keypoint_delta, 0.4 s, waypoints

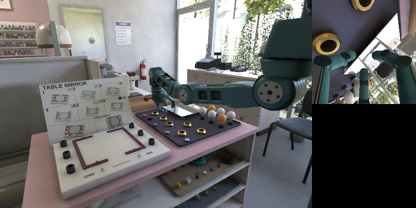R 67 355 1044, 46 74 48, 52 -67 54, 38, tips 0 -27 152, 23 13 152, -23 13 152. Base. Camera 427, -1 30 95, 100 2 0

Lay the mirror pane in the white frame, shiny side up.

R540535529496505495501500501t500501500i500500500m500500500 B500500500
